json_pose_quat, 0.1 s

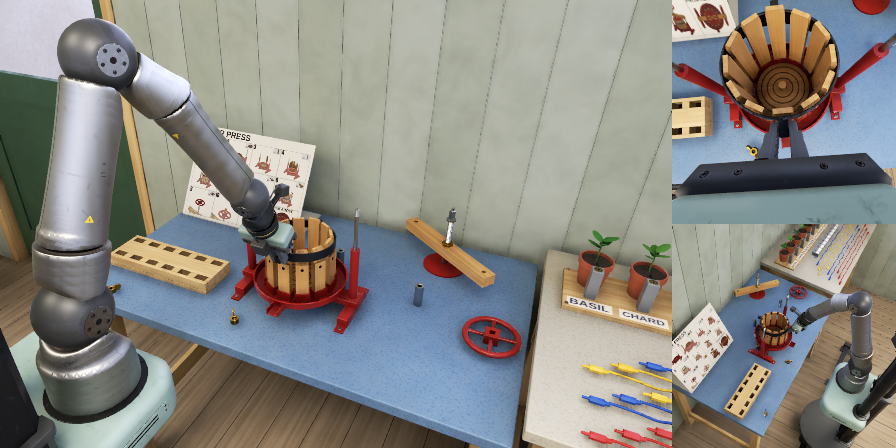R 468 -117 184, 45 -1 -89, -1 -100 0, 14. Base. Camera -348 -600 832, 79 33 -51, 40 -92 2
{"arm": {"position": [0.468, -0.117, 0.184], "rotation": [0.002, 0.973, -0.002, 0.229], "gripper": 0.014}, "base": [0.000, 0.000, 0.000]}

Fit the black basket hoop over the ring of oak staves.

{"arm": {"position": [0.467, -0.118, 0.175], "rotation": [0.000, 0.969, -0.003, 0.246], "gripper": 0.000}}
